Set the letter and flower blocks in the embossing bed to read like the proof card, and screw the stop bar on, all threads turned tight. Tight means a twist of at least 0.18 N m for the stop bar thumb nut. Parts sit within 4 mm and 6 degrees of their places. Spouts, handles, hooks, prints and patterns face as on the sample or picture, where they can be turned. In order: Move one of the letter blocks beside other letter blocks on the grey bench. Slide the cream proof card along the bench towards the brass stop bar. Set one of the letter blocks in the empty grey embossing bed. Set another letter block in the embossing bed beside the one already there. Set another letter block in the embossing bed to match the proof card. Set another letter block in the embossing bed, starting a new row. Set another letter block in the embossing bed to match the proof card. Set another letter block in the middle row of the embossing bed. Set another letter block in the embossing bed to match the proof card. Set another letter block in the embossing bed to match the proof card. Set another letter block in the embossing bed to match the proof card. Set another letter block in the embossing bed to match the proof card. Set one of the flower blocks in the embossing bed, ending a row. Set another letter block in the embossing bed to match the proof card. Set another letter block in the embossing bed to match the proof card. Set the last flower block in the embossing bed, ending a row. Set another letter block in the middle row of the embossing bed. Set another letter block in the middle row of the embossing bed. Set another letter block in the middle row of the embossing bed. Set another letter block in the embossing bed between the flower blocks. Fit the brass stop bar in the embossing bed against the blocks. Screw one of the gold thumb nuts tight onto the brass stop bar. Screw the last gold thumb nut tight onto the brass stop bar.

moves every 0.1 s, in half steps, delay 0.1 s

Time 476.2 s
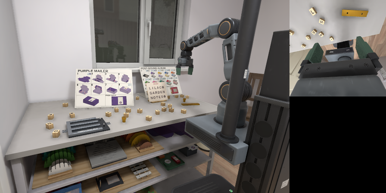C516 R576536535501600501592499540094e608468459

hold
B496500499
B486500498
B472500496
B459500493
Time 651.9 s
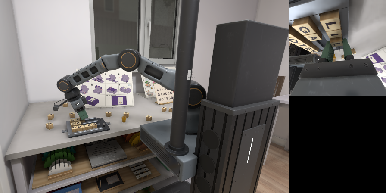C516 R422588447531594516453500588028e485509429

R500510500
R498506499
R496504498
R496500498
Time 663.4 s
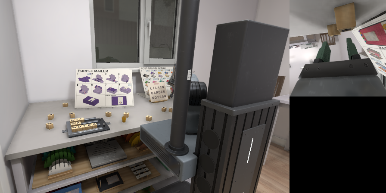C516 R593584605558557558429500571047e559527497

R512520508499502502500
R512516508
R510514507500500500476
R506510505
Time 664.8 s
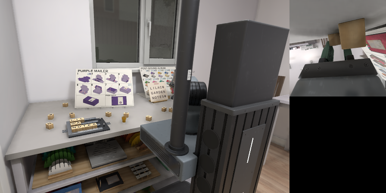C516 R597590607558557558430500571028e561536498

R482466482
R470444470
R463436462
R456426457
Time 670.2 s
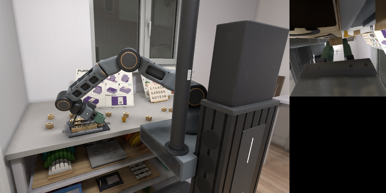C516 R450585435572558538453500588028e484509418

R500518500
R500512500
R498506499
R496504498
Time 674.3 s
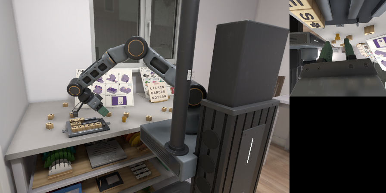C516 R451581448555578529444509582035e492497425

R500520593461474543500
R497514589463474544512
R495506584468474544500
R493500574473476542500
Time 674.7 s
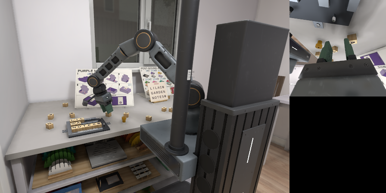C516 R451585467524596512427510568035e502488437

R493502556482482533500
R495506542488486525500
R497512525493492514500
R499514511497496507500
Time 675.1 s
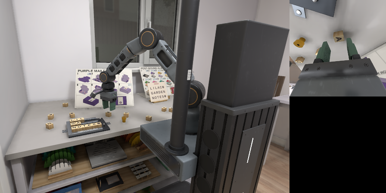C516 R450586479501600501418501558047e508485445

R499512502
R500508500
hold
R500502500
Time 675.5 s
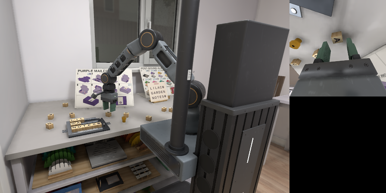C516 R450588479499600500418500557047e508486446

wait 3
R500506500501498498500
R502510501501494498500
R502516501
R502520501
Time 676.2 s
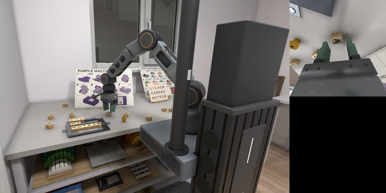C516 R450589479500600500417500555047e507487447

R500520500
R500514500500498500476
R500510500
R500506500
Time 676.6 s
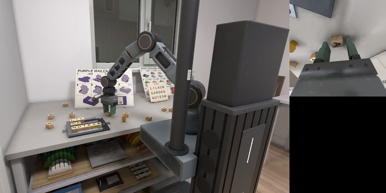C516 R450593479500600500416500554047e506489447

hold
R500500500
hold
hold
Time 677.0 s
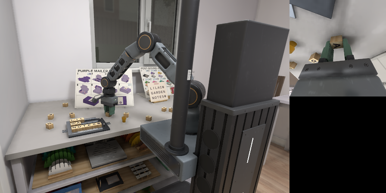C516 R450594479500600500416500554029e506489448

hold
hold
R500482500
R500462500
R497440496500502500500
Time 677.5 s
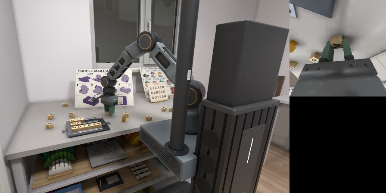C516 R450591479500600500416500554028e506488447

R494432490500504500500
R483446476498512499500
R468472460498520499500
R452490439500530500500
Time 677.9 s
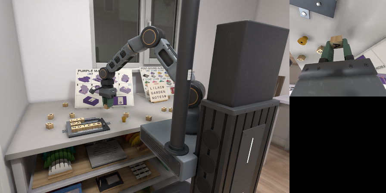C516 R447580476500600500419500559028e510484444

R441496420500540500500
R433498412500544500500
R434504415500542500500
R447510430500536500500
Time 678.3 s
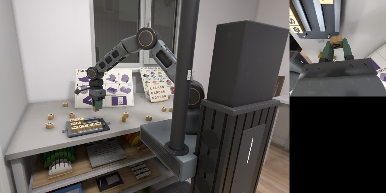C516 R436579462500600500436500577028e505486438

R460512445499528502500
R477514469499516502500
R489516486
R495514496500502500500
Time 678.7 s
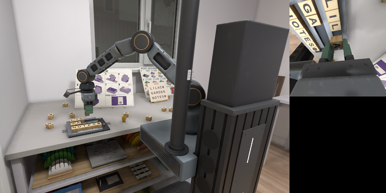C516 R427582450500600500453500588028e499490433

R498510499
hold
hold
R502500501
hold
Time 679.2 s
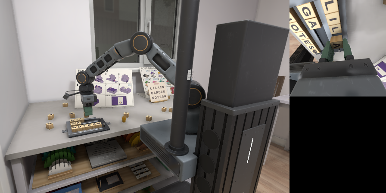C516 R427583450500600500454500589028e498491433

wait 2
R500508500
R502516501498498499500
R502522501
R499524502
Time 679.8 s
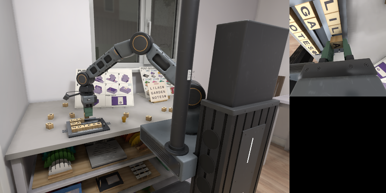C516 R427585450500600500453500588028e497492433

R500524500
R500522500
R502516501
R500512500
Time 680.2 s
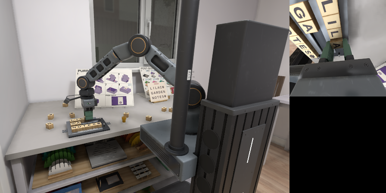C516 R427590450501600499453501588028e496494434

R498506499
R496502498
R495500497
hold
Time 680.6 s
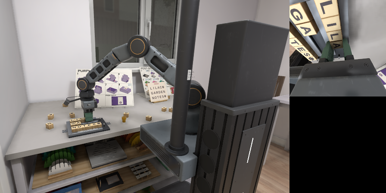C516 R427592450501600499453501588028e495495434

R498500499
hold
hold
R500500500500500500510
R500500500500500500507
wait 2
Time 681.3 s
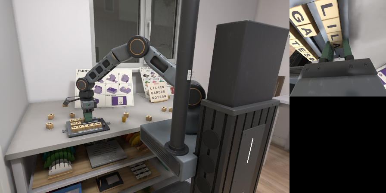C516 R426592449501600500453501588028e495495434

hold
hold
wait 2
R500488500
R500476500
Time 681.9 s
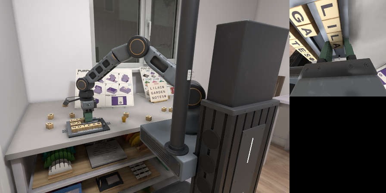C516 R426592449501600499453501588035e495495434

R502464501
R510460503500498500500
R526468506499496502500
R547482509497492501500
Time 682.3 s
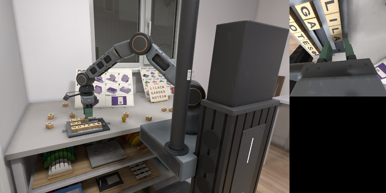C516 R427584450500600500452501588035e497492433

R571492514496488503500
R592498520496484505500
R609498524493482505500
R617500525493480505500
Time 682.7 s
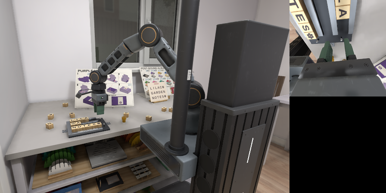C516 R444583453498600497444502583035e507483434

R621498525493480505500
R625498527495480506500
R624498529495480506500
R622498528495480506500
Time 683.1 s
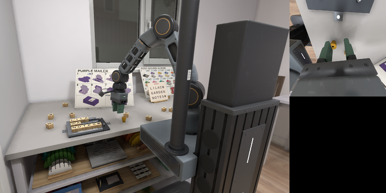C516 R469582458494599491432502574035e523473435

R625498527495480506500
R623498526495480506512
R615500524496480505500
R602504523496482505500
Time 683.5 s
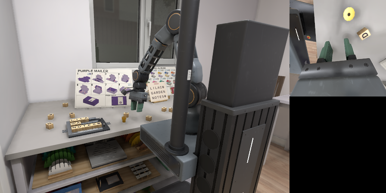C516 R495582464490598486422501563035e538468434

R582508519498486504500
R559512515498490504500
R535516510
R515518505
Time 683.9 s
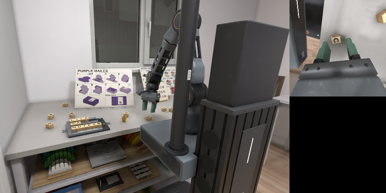C516 R511584467488598483417499555047e545467434

R504514502
R502508501
R501504503
R500502500
